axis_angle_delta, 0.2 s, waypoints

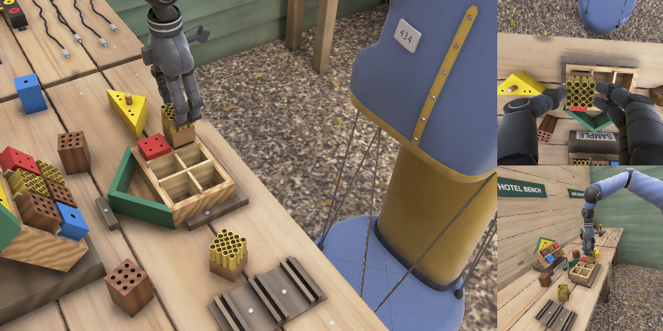R 581 -241 158, 0 0 -100, 4 100 0, 46, tips 0 -35 176, 15 34 178, -15 34 178. Camera 899 483 797, -39 -57 -72, -83 56 1

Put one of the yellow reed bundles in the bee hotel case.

position: -0.1 0.0 -1.2; rotation: 0.61 -0.77 -0.16 0.1; gripper: 3.1; thumb: 0.0 1.5 -0.4; index: 0.0 -1.2 -0.3; middle: 0.0 -1.2 -0.3
